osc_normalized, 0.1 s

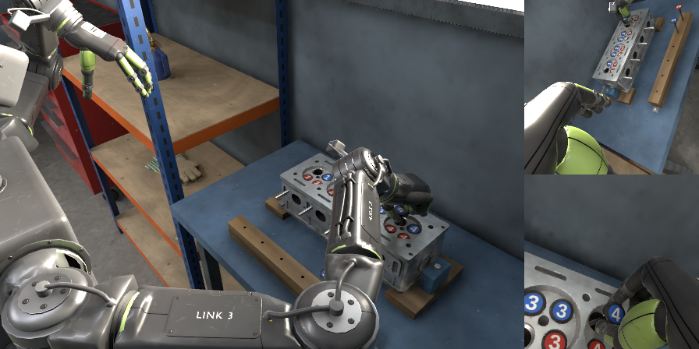R 651 -269 135, 19 -1 -98, 96 -23 18, 1, tips 16 35 124, 16 56 125, 7 45 64, -10 42 58, -21 41 52. L 294 189 372, -1 0 -100, -77 63 0, 96, tips 15 12 123, 21 -106 124, 4 -106 125, -13 -107 122, -28 -104 102. Base. Camera 75 -607 718, 46 66 -60, 79 -61 -6

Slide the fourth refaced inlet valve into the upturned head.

[0.000, 0.000, 0.000, 0.000, 0.000, 0.000, 0.93, -0.001, -0.017, 0.003, -0.002, 0.016, 0.002, 0.000, 0.000, 0.000, 0.000, 0.000, 0.000, 0.000, 0.000, 0.000, 0.000, 0.000, 0.000, 0.000, 0.000, 0.000, -1.00, 0.000, 0.000, 0.000, 0.000, 0.000, 0.000, 0.000, 0.000, 0.000, 0.000, 0.000, 0.000, 0.000, 0.000, 0.000, 0.000, 0.000, 0.000]
